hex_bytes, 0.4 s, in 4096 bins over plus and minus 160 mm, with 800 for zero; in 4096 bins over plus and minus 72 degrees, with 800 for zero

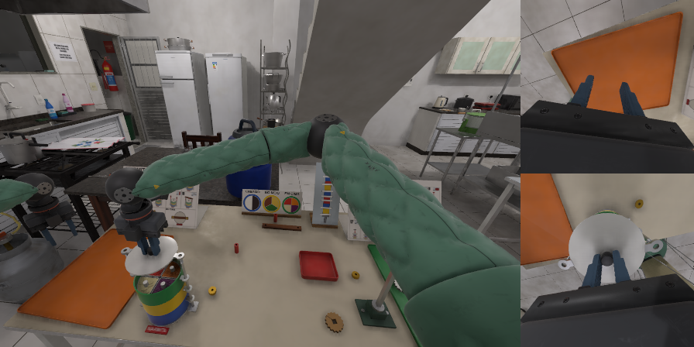R -305 446 394, 0 100 0, 99 0 -10, 21. L -703 529 524, 0 100 -1, 59 0 81, 48. Base. Camera 710, 0 46 89, 100 -1 0

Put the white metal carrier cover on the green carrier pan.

80B7FA842800800800FFF7FC7FB7FB80080080090A800800800
